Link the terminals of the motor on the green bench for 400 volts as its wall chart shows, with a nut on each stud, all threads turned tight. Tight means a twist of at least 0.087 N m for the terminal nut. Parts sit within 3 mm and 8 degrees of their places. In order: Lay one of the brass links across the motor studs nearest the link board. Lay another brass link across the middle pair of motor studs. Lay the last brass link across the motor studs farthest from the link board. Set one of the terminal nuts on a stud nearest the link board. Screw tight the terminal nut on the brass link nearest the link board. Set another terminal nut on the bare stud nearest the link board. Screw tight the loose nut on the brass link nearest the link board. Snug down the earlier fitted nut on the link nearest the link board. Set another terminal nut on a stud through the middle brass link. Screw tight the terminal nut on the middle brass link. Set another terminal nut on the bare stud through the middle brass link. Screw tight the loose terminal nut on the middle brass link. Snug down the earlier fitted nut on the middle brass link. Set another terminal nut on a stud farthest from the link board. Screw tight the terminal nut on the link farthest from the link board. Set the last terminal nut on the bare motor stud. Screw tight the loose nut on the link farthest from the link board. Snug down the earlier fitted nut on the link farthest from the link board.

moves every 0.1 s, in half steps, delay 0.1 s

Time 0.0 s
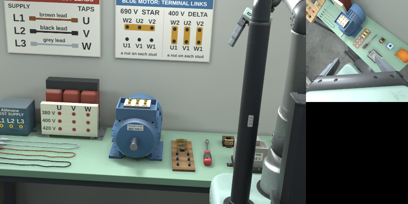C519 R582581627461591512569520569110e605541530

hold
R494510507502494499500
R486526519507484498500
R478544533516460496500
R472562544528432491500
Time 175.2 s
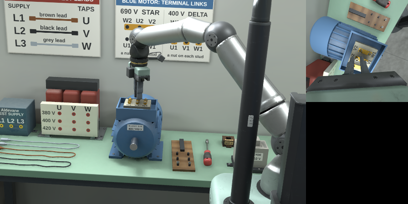C519 R494641658500600500558500418017e560568597

R501502498498396499500e511502512
R500502500500396500500
R499500498500398500500
R502500501500408500500
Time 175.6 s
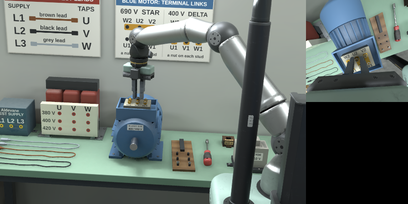C519 R494641658500600500600500495017e563568601

R500500500499426502483
R500500500499458502500
R500500500500486500500
hold
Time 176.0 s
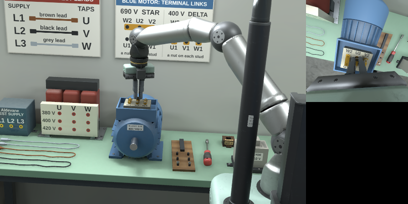C519 R494641658500600500595500531009e565568603

R500500500500508500500
R500500500500548500500
R500500500500592500500
R500500500500610500500e481498480
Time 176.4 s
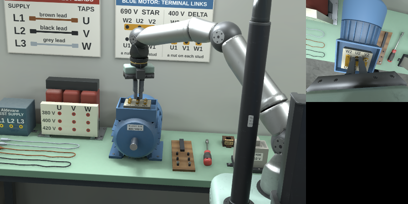C519 R494641658500600500600500505009e564568601

R502500501500612500500
R502500501500610500500
R502500501500610500500
R502500501501612498500
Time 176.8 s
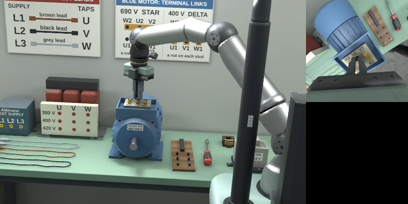C519 R494641658499600500561500421009e560568597

R502500501501612498500
R502500501500612500500
R502500501500612500500e480504482
R502500501498612499500
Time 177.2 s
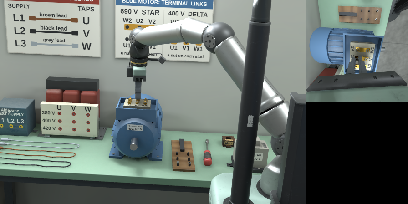C519 R494641658499600500490500401009e557568593

R502500501498612499500
R502500501500612500500
R502500499501612498500
R502500499500612500500e478506481
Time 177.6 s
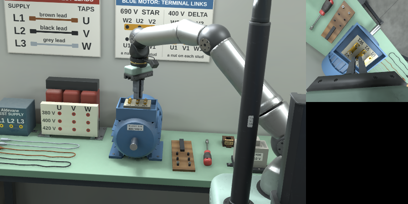C519 R494642658500600500418500443009e553569590

R502500499500612500500
R501500498498612499500
R501500498498612499500
R501500498500612500500
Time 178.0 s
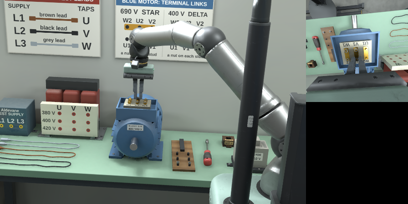C519 R494642658500600500403500526009e549571587

R500500500500612500500
R500500500500612500500e478512483
R500500500500612500500
R500500500500612500500
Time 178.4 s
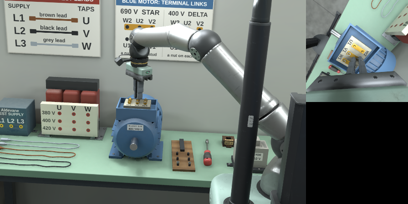C519 R494642658500600500457500590009e545573583

R500500500500610500500
R500500500500596500500
R500500500500578500510
R500500500500544500508
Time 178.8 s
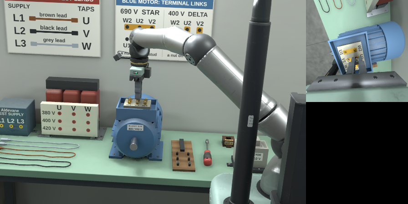C519 R494642658500600500539500592019e542575581

R500502500500514500500
hold
R500500500
hold
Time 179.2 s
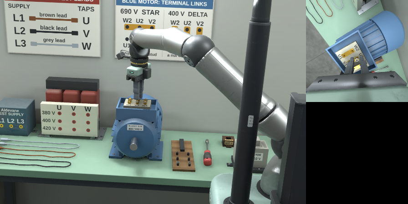C519 R494642658500600500545500589017e542576581

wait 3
R500500500500450500500e503498503
R500498500500400500500
R500498500500384500500
R500500500500384500500
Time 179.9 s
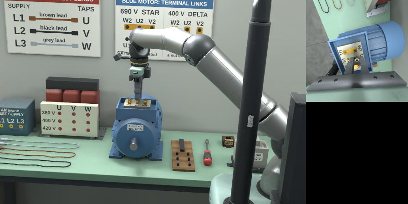C519 R494642658500600500486500599017e544574583

R500500500500384500500
R500500500500384500500
R500500500500384500500e513492512
R500500500500384500500
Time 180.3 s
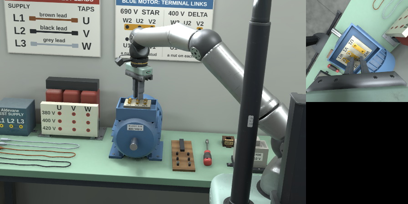C519 R494641658500600500420500560017e548571586

R500500500500384500500
R502500501500384500500
R500500500500384500500
R498500499500382500500
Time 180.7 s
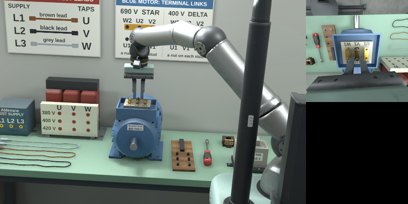C519 R494642658500600500407500464017e553569589

R500500500500384500500e513496512
R500500500500384500500
R500500500500384500500
R502500501500384500500
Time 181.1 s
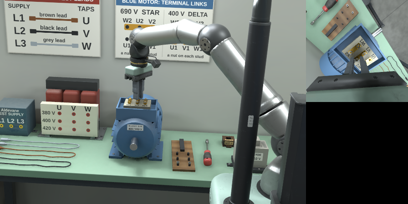C519 R494642658500600500459500409017e556568593

R500500500500384500500
R500500500500384500500
R500500500500384500500
R500500500500384500500e511500512
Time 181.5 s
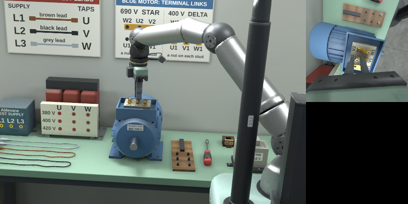C519 R494642658500600500546500411017e560568597

R500502500500384500500
R498502499500386500500
R500500500500400500500
R500500500500422500483
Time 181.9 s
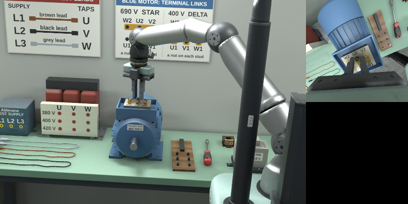C519 R494642658500600500598500478017e563568600

R500500500500456500500
hold
hold
R500500500500508500500
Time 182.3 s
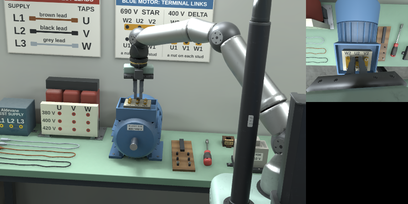C519 R494642658500600500600500506009e563568601

R500500500500550500500
R500500500500594500500
R500500500500612500500
R500500500500616500500e482498478
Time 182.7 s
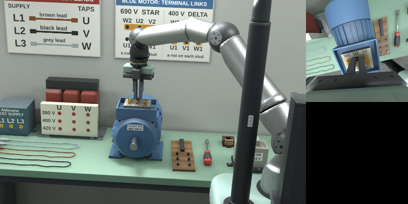C519 R494642658500600500591500459009e562568599

R500500500500616500500
R500500500500616500500
R500500500500618500500
R500500500500618500500
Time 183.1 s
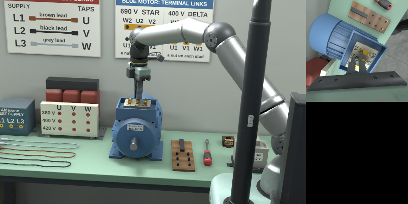C519 R494642658500600500513500401009e558568595

R500500500500616500500
R500500500500616500500e478506481
R500500500500616500500
R500500500500616500500
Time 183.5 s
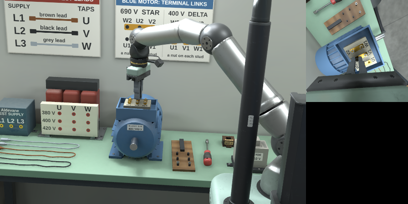C519 R494642658500600500439500421009e554569591

R500500500500616500500
R500500500500616500500
R500500500500616500500
R500500500500616500500e478510483
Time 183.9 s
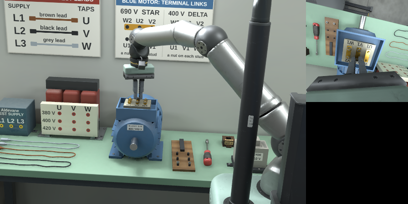C519 R494642658500600500400500509009e550570588

R500500500500616500500
R500500500500616500500
R500500500500616500500
R502500501500616500500
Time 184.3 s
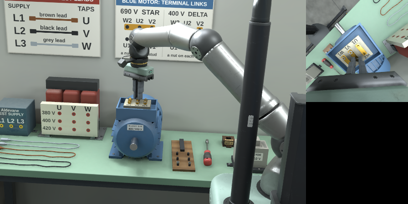C519 R494642658500600500445500584009e546572584

R502500501500616500500e478516483
R500500500500614500500
R500500500500600500500
R500500500500580500510
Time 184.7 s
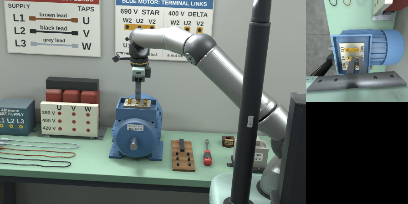C519 R494642658500600500518500598009e542575581

R500500500500544500508
R500500500500514500500
hold
hold
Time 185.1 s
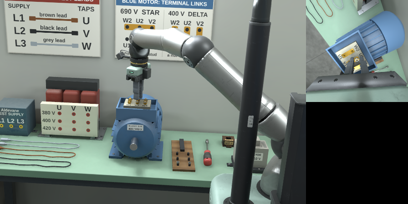C519 R494642658500600500545500589017e541576581

hold
R500500500500450500500
R500500500500400500500
R502498501500384500500
R502500501500384500500e514488510
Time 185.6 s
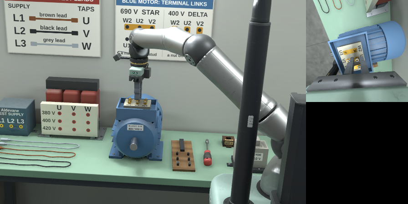C519 R494642658500600500497500600017e544574583

R500500500500384500500
R500502500500384500500
R499500502500384500500
R500498500500384500500
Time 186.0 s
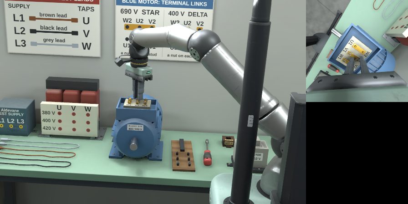C519 R494642658500600500414500551017e548571586

R500500500500384500500
R500500500500384500500
R500500500500384500500e514494510
R500500500500382500500
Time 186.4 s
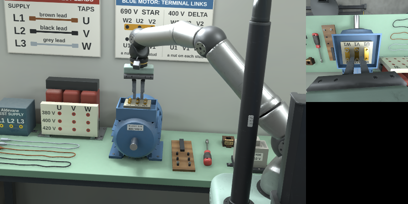C519 R494642658500600500407500464017e552569589

R500500500500384500500
R500500500500384500500
R501500498500384500500
R500500500500384500500
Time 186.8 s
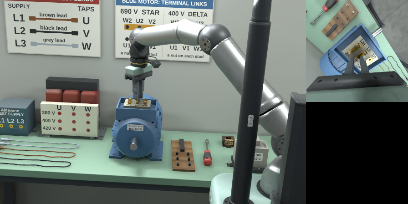C519 R494642658500600500470500405017e556568593

R500500500500384500500
R500500500500382500500e513500512
R500500500500384500500
R500500500500384500500
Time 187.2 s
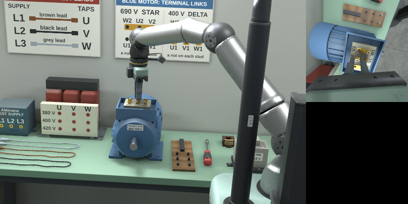C519 R494642658500600500556500417017e559568597

R501500502500384500500
R500500500500386500500
R498502499500400500500
R500502500500422500483
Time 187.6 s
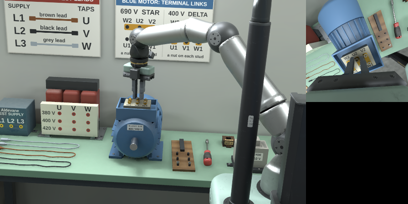C519 R494642658500600500599500487017e563568601

R500500500500456500500
hold
hold
R501500498500508500500
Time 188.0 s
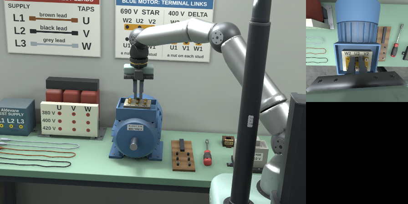C519 R494642658500600500600500506009e564568602

R501500498500550500500e489496486
R501500498500594500500
R500500500500614500500
R500500500500618500500
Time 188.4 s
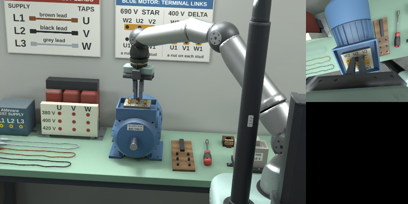C519 R494642658500600500591500459009e561568599

R500500500500618500500
R500500500500616500500
R500500500500616500500
R500500500500616500500e479502479
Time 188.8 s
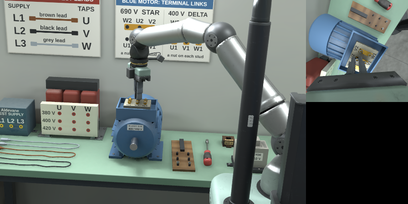C519 R494642658500600500513500401009e558568595

R500500500500616500500
R500500500500616500500
R500500500500618500500
R500500500500618500500
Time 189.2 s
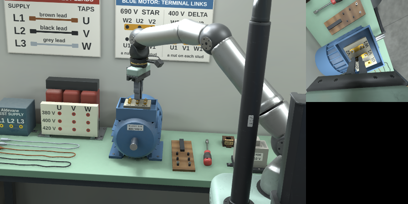C519 R494642658500600500439500420009e554569591

R500500500500616500500
R500500500500616500500e478510481
R500500500500616500500
R500500500500616500500
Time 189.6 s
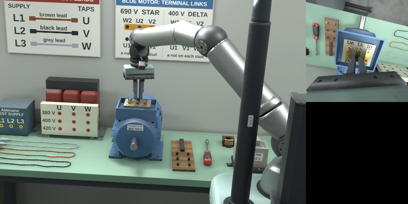C519 R494642658500600500400500498009e550570587

R502500501500616500500
R502500501500616500500
R502500501500616500500e478512483
R502500501500616500500
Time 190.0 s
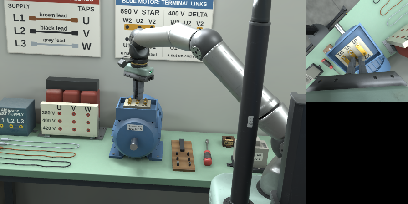C519 R494642658499600500436500577009e546572584

R502500501501616498500
R502500501499614498500
R502500501500600500500
R502500501500578500510
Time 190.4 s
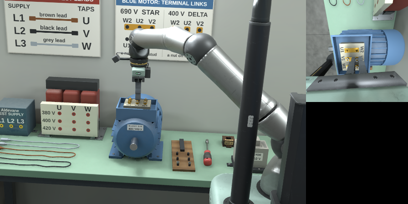C519 R494642658500600500518500598009e542575581

R502500501500544500508
R502500501501514498500
hold
R498500499500500500500
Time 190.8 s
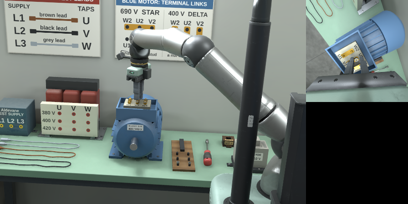C519 R495642658500600500545500589017e541576581

hold
hold
hold
R500500500500450500500e504496501
R500500500500400500500
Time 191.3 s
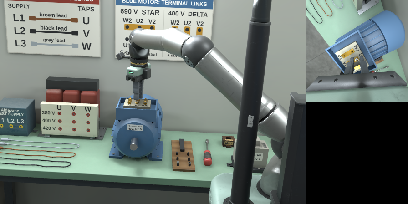C519 R494642658500600500530500595017e542576581

R500500500500384500500
R502500501500384500500
R500500500500384500500
R500498500500384500500e515490513
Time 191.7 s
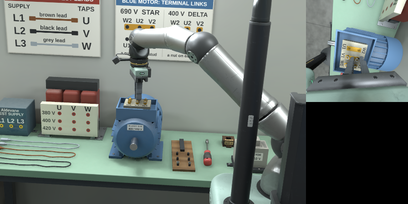C519 R494642658500600500454500589017e546572584

R500498500500384500500
R500500500500382500500
R502500501500384500500
R500500500500384500500
